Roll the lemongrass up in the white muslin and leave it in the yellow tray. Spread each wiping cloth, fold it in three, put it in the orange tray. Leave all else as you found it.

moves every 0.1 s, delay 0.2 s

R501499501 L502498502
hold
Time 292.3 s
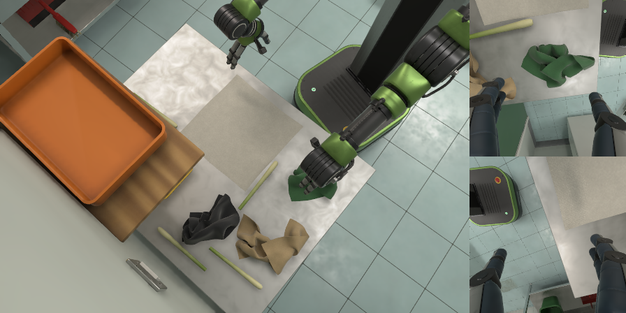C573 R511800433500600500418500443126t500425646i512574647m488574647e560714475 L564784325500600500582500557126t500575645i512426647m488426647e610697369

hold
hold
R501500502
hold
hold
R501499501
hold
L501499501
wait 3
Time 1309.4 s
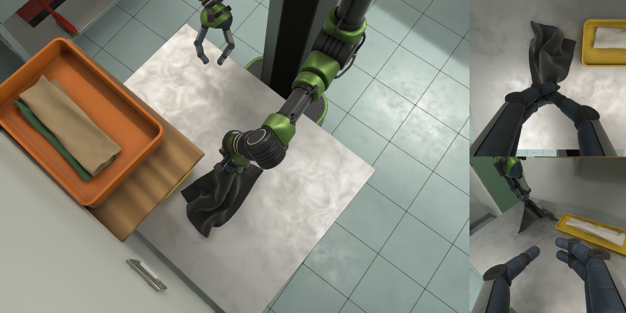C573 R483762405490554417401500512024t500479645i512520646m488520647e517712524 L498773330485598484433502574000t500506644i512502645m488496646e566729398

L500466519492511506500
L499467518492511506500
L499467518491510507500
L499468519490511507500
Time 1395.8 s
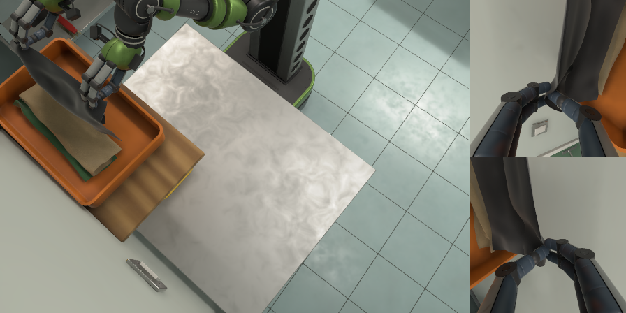C573 R386692377440537429476407472000t500494644i512503646m488504646e448711470 L427692343440538430524593529000t500508645i512497646m488496646e511711414

R497513497503499498500 L500510500502499498500
R492516490505500496500 L493516492505500496500
R488517486507500495500 L489518487507500495500
R486517483508500494500 L486518483508500494500
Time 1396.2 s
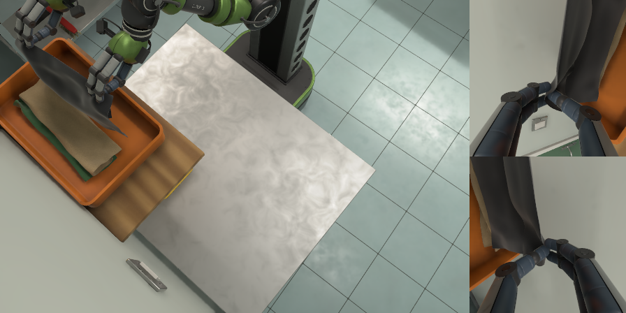C573 R387695377441539429475408470000t500494644i512503646m488504646e447711470 L428693345441538429524593529000t500508645i512497646m488496646e511712415

R485515483507500494500 L485517482508500494500
R485514483507500494500 L485516483508500494500
R486513485507500494500 L486515484507500494500
R488512487507500494500 L487513485507500494500
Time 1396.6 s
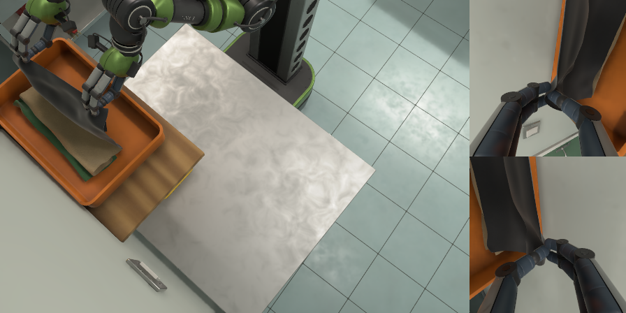C573 R381701371444549433469413462000t500494644i512503646m488504646e443705464 L423700339444548432531588537000t500508645i512497646m488496646e506707410

R489511488506500495500 L488512486506500495500
R490511488506500495500 L489511487506500495500
R490511488506500496500 L490511488506500495500
R491511489506500495500 L490511488507500495500
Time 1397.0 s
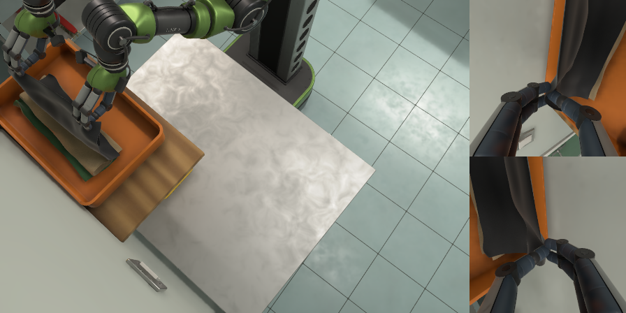C573 R377706366448558437463418456000t500494644i512503646m488504646e439698459 L418706333448557437536582544000t500508645i512497646m488496646e502700405

R491510490506500495500 L491511489507500495500
R493507492505500495500 L493508491506500495500
R495505495504500497500 L495505494504500496500
R498502498
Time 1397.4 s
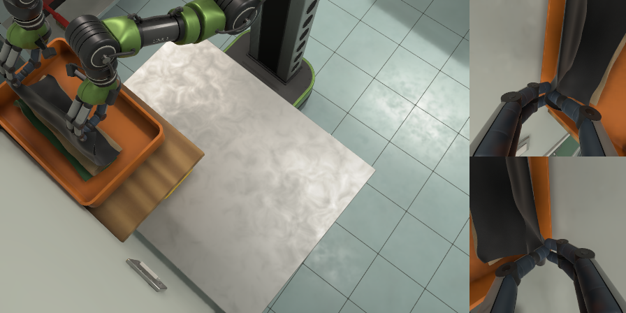C573 R373710362452565442458424450000t500494644i512504646m488504646e435691454 L414710329452565441541576551000t500508645i512497646m488496646e497693401

L500501500
hold
hold
R501499501
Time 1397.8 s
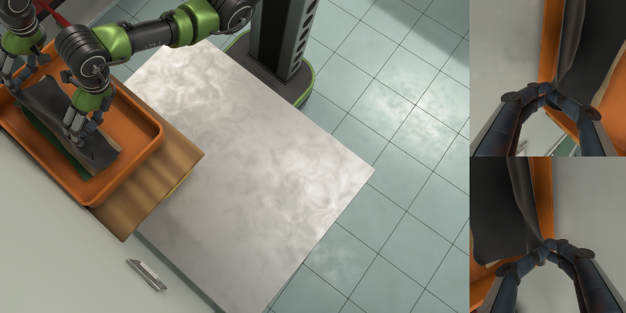C573 R372712361453568444457427448000t500494644i512504646m488504646e434689453 L413711328454568443543573553000t500508645i512497646m488496646e496691399

hold
R501501501500500499500 L500499500500501500500
R502503501501501499500 L498500498501501500500
R503506502501503499500 L496501495501502499500
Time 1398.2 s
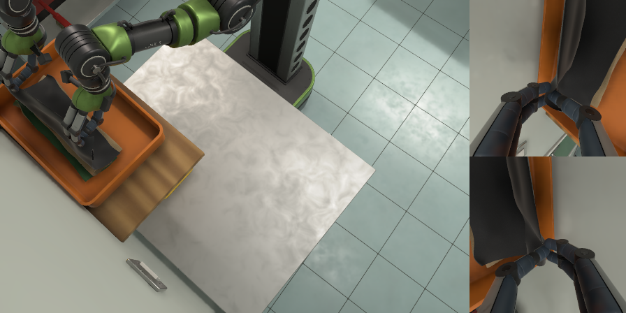C573 R372712361453568444457427448000t500494644i512504646m488504646e434689453 L413712328454568443543573553000t500508645i512497646m488496646e496691399

R504510503502505498500 L494504492502503499500
R506513504502507498500 L494507491502505498500
R507514504502507498500 L495510492503506498500
R509515505502506499500 L498513495503506497500
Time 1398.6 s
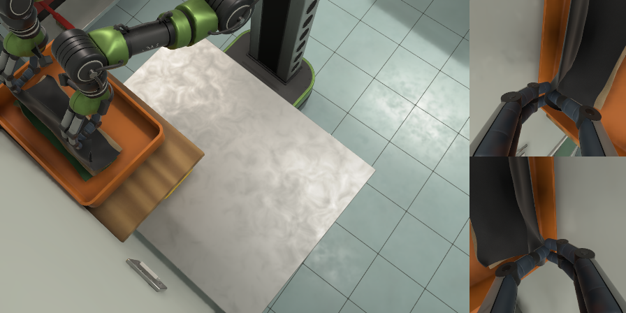C573 R373714361452570447453428448000t500494644i512504646m488504646e435689453 L411713325453570446546572552000t500508645i512497646m488496646e495687397

R509514507501505499500 L501515498503506497500
R510514508501505499500 L504517502502506498500
R509514508 L506517503502506499500
R509514508501503499500 L507517505501504499500
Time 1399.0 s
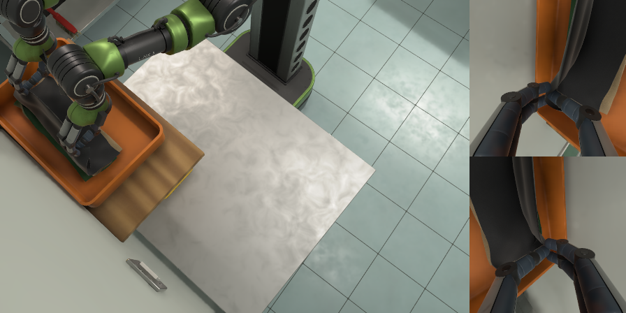C573 R375720363450572452448430451000t500494644i512504646m488504646e437692454 L410718323452573452552568551000t500508645i512497646m488496646e494684395

R508514508 L508516506501503499500
R508513507501502499500 L508515507
R507512507 L509513508500501500500
R508510507 L509512508
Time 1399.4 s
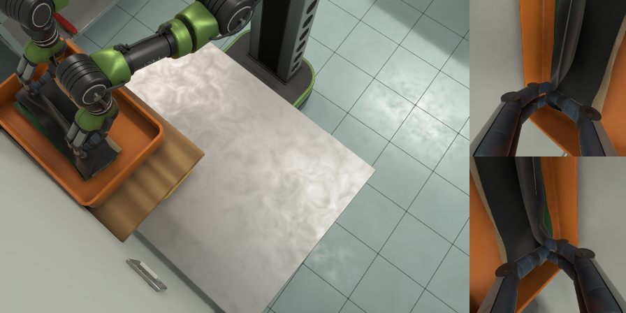C573 R378725365449573454446431452000t500494644i512504646m488504646e439695455 L412724325450574455555567550000t500508645i512497646m488496646e496688396

R507508507501500499500 L508509508
R507506507 L507507508
R506504506501500499500 L506504506
R504502505 L504502505
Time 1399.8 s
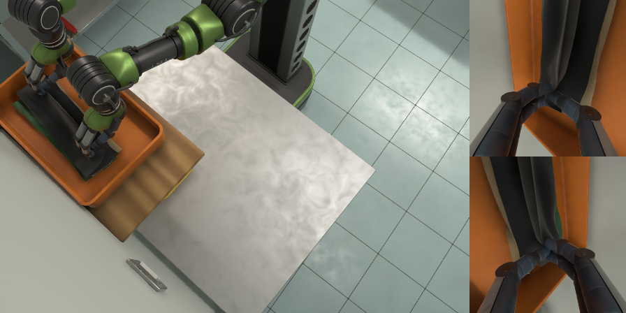C573 R380729367449574455445432451000t500494644i512504646m488504646e440698457 L415728327450574456556567549000t500508645i512497646m488496646e499692398

hold
R501500502
hold
hold
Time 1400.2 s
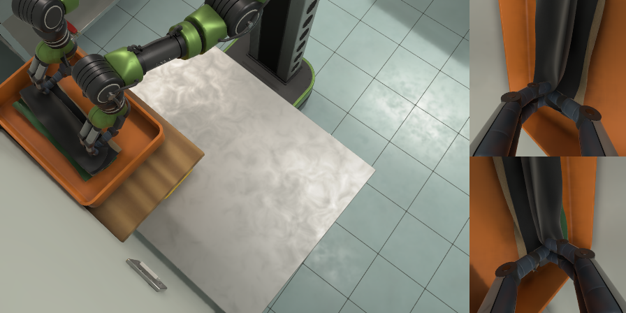C573 R381730368450574456444433451000t500494644i512504646m488504646e441699458 L416729328450574456556567549000t500508645i512497646m488496646e500694398

L502499501
Rt500519489i500485492m500484491 Lt500480489i500516492m500515492
R502498502t500505496i500498497m500497497 L502498502t500493495i500502497m500502497
R502497502t500489501i500513500m500512500 L502497502t500509500i500487500m500487500
R502497503t500483502i500514500m500514500 L502497503t500515501i500482501m500482501
R502497503t500481502i500518501m500518500 L503497503t500518502i500481501m500481501
R502497503t500490501i500510501m500511501 L503497503t500510501i500490501m500490501
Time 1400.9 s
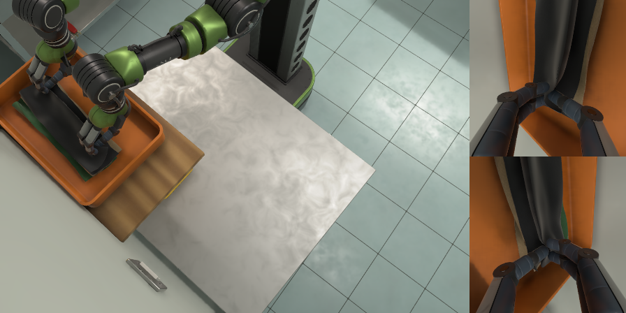C573 R382729368450574456444433451009t500486644i512512646m488512646e441699458 L416729328450574456556567549010t500514644i512488646m488487646e500694399

R503496503t500497500m500505500 L503497503t500503500m500497500
L502497503
R503497503 L502497503t500499500
R502497503 L502497503
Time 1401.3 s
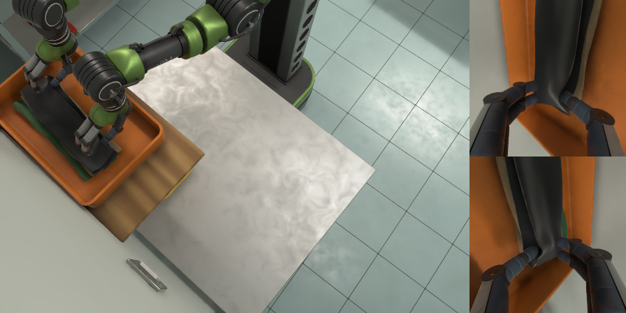C573 R382728369450574456444433451029t500476645i512522647m488522646e441699458 L417728329450574456556567549029t500524645i512477647m488477646e500695399

R502497503 L503497502
R502497502 L503497502
R503496503499500501500 L503496503499500501500
R505494504498500502500 L504494504498500502500
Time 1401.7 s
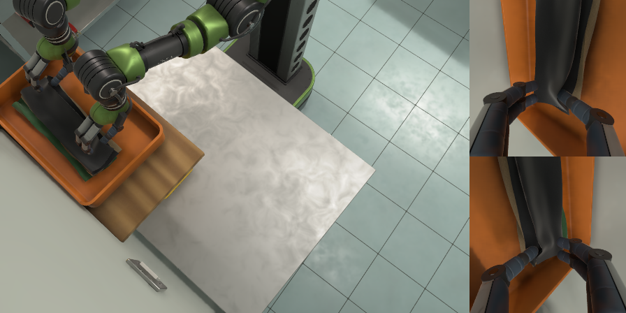C573 R383728369450574456444433451029t500476645i512522647m488522646e441700458 L417727329450574455556567549029t500523645i512477647m488478646e500695399

R505492505497500503500 L505492505497500503500
R505490505497500503500 L505490505497500503500
R504488505497499504500 L505488505497500504500
R503484504496498505500 L503484504496499505500
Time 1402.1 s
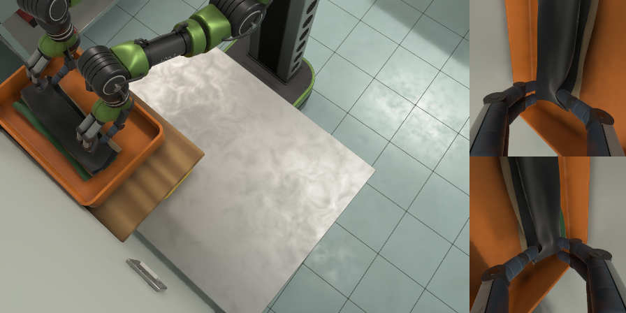C573 R384725370448572454446430453029t500476645i512522647m488522646e443702460 L418725330448572454554570548029t500523645i512477647m488478646e502698401

R502481503495498505500 L503481503495498505500
R502479502495498505500 L502479503495497505500
R503478504494498506500 L503477504494497506500
R505476506492497508500 L504476506492497508500
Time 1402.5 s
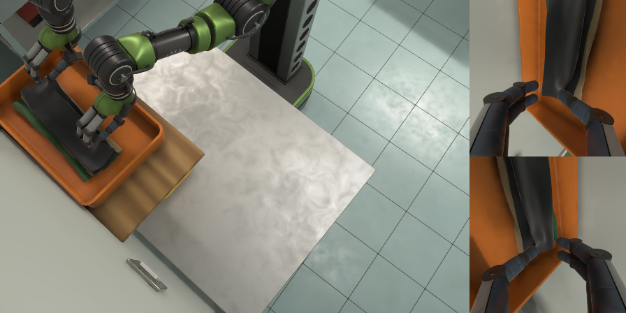C573 R384720371445566449451425455029t500476645i512522647m488522646e444704462 L419719331445566449549575545028t500523645i512477647m488478646e504701403

R507475509491496509500 L507475508491497509500
R509474511491496509500 L509474511491496509500
R509476511492497508500 L509476511492497508500
R507481509494498506500 L507481510494497506500
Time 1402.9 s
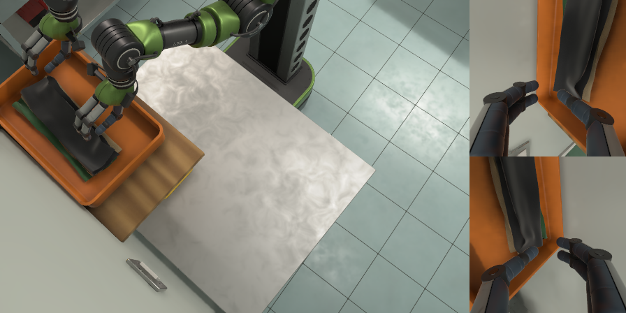C573 R386711373441555441461417461029t500476645i512522647m488522646e447709466 L421711333441556441539583539028t500523645i512477647m488478646e507705406

R504488506496498504500 L504488506496498504500
R502494503
L501498501
hold
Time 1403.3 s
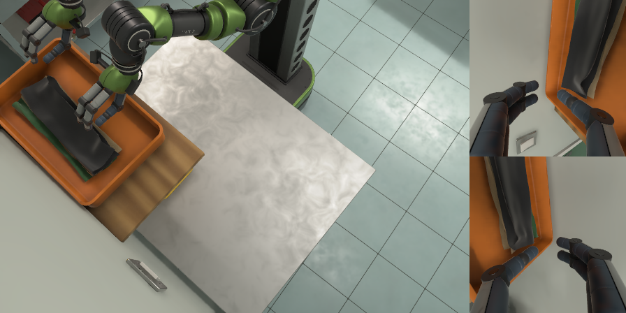C573 R388706375440548436467413465029t500476645i512522647m488522646e449711469 L422706335440549437533587535028t500523645i512477647m488478646e509708409

hold
hold
hold
hold
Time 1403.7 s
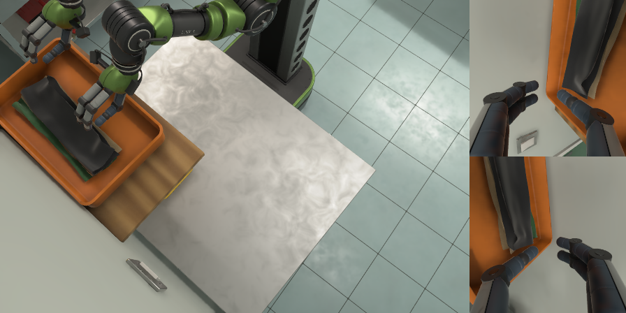C573 R388706375440548436467412465029t500476645i512522647m488522646e449711469 L422705335440549437533587535028t500523645i512477647m488478646e509708409

R504497505499500501500t500491500i500509500m500509500 L504497506499500501500t500509500i500492500m500491500
R508494510498500502500t500483500i500518500m500518500 L509495510498500502500t500517500i500483500m500483500
R514491517497500503500t500476500i500524500m500524500 L515492518497499503500t500524500i500476500m500476500
R518489522496499504500t500474500i500527500m500527500 L520490523496499504500t500526500i500473500m500473500
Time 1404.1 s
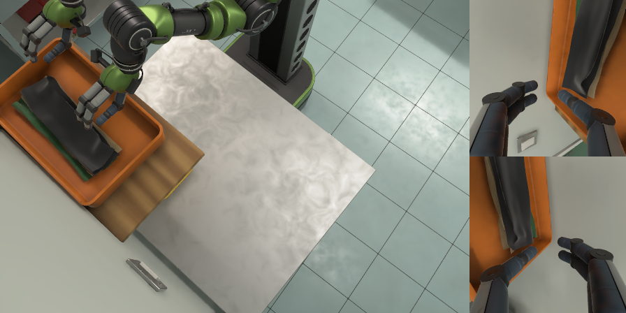C573 R389706376440547436467412466044t500469646i512530647m488529646e450712470 L423705336439547436533588535043t500531645i512471647m488470647e510709410

R521490525495499505500t500473500i500528500m500528500 L524490527495499504500t500527500i500473500m500472500
R522491526494499505500t500473500i500528500m500528500 L525492528494499504500t500527500i500473499m500473500
R522494527494499505500t500483500i500516500m500516500 L525495528494499505500t500517500i500484500m500484500
R522496527494499505500t500490499i500510499m500510499 L525497527494499505500t500510499i500489499m500490499
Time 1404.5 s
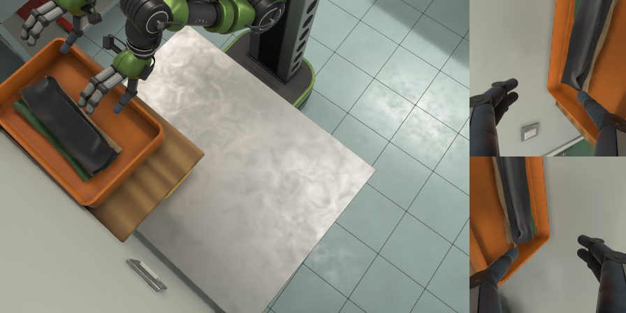C573 R395702384438540433473409470112t500435646i512564648m488564647e455717477 L431702345438541433528591530111t500564646i512437648m488436647e516715417

R521498527494498506500 L525498527494498505500t500504499
R522499527495498505500 L525499528495498505500
R522502527m500501500 L525501528
R522505526500500499500 L525503527499499501500t500501500
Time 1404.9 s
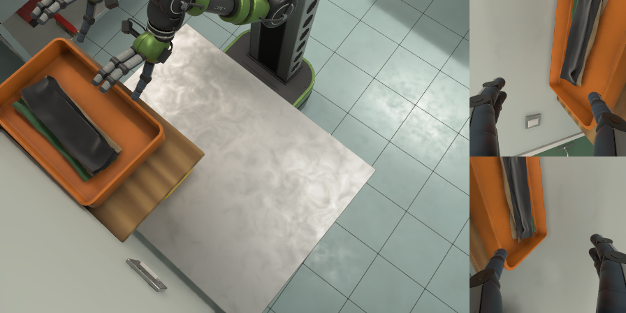C573 R403701393437532429479405476126t500425645i512574647m488574646e461723488 L439701354437533429522595524126t500574645i512426647m488427647e526722425

R520510525502500498500 L524506526501500499500
R518514524504500497500 L524511525503500497500
R517517523504500497500 L523515523503500497500
R517519522504500497500 L522518523503500497500
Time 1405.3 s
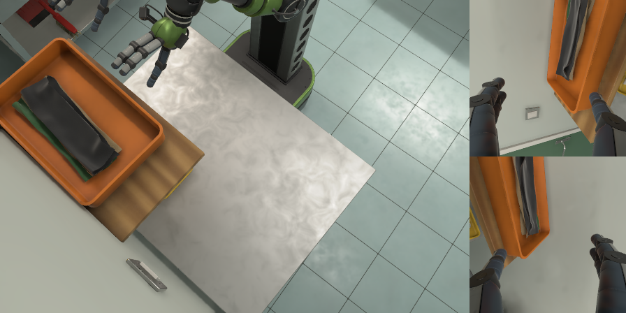C573 R410704402438533429478406475126t500425645i512574647m488574646e465726496 L448703363437533429522594525126t500575645i512426647m488427647e534726431

R517520521503500497500 L522519522503500497500
R517521521503500497500 L522520522504500497500
R517520522503500497500 L522520522504500497500
R517520522504500497500 L521520521504500497500
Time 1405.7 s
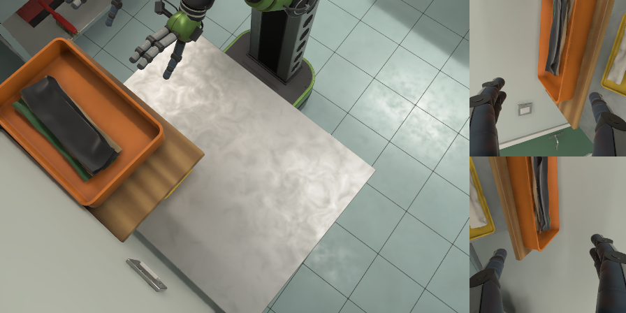C573 R416711409439539431474408471126t500425645i512574647m488574646e469728505 L455710370439538431525593528126t500575645i512426647m488427647e542728437

R516519521504500497500 L520520521503500497500
R516518520503500497500 L520520521503500497500
R516518520503500497500 L520519521503500497500
R516518520503500497500 L520518520504500497500
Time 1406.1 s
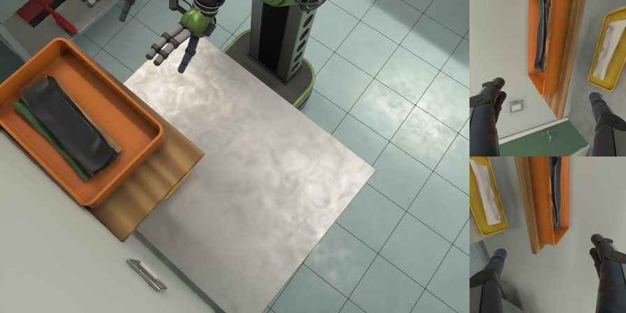C573 R421718416441544432471410467126t500425645i512574647m488574646e473729513 L462717377440543432529590532126t500575645i512426647m488427647e551729442

R516518520503500497500 L520519519504500497500
R516518520503500497500 L519520519504500497500
R516519520503500497500 L519520519503500497500
R515519520503500497500 L518521519503500497500
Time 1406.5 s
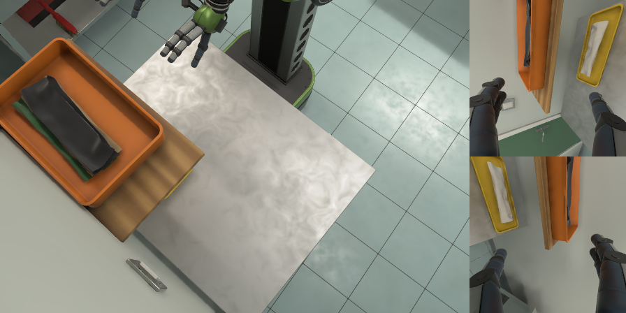C573 R427725423442548434468412464126t500425645i512574647m488574646e476729522 L469724384442548434532588536126t500575645i512426647m488427647e560729447

R515520520504500498500 L518521519503500497500
R514519519503500498500 L518521518503500497500
R512516515503500498500 L515517515503500498500
R509511511502500498500 L511512511
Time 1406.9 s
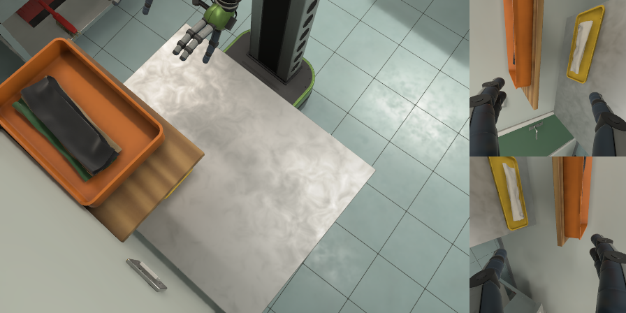C573 R432732429444552436465415461126t500425645i512574647m488574646e478729531 L475731390444552436535585539126t500575645i512426647m488427647e569729451

R505506507 L506507506501500499500
hold
R501501501
hold
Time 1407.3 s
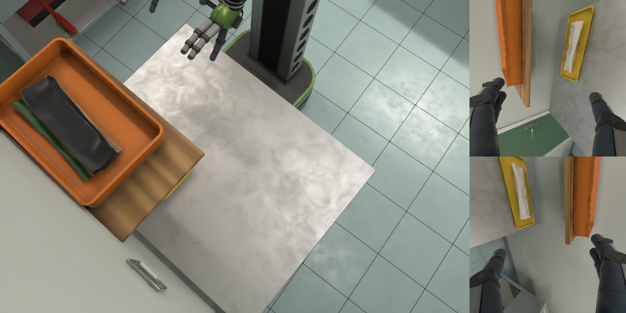C573 R434735432444554437464416459126t500425645i512574647m488574646e479728534 L478735393444554437536584540126t500575645i512426647m488427647e573728452

hold
L501499501
hold
hold
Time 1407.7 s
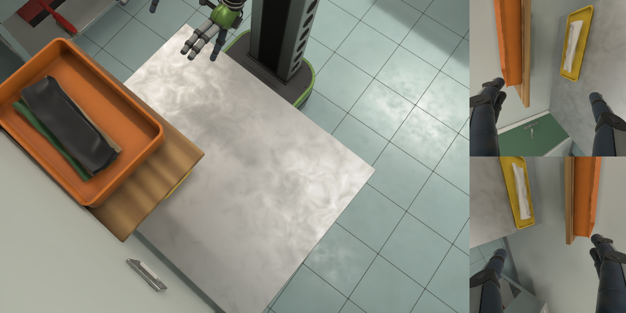C573 R434735432444554437464416459126t500425645i512574647m488574646e479728534 L478735393445554437536584541126t500575645i512426647m488427647e573728452

hold
hold
hold
hold
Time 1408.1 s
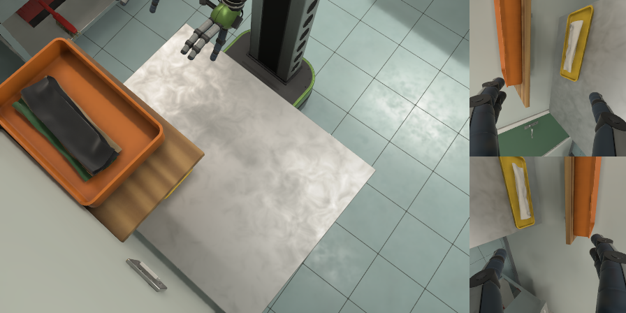C573 R434735432444554437464416459126t500425645i512574647m488574646e479728534 L478735393445554437536584541126t500575645i512426647m488427647e573728452

hold
hold
hold
hold
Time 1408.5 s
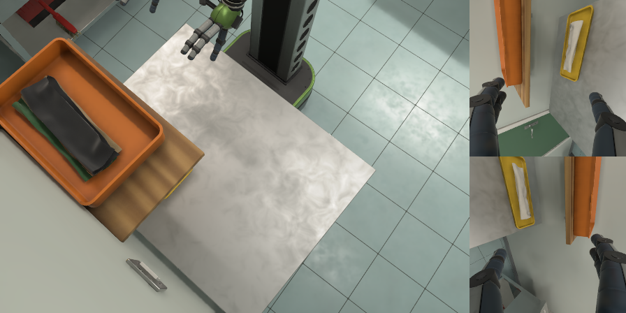C573 R434735432444554437464416459126t500425645i512574647m488574646e479728534 L478735393445554437536584541126t500575645i512426647m488427647e573728452

done
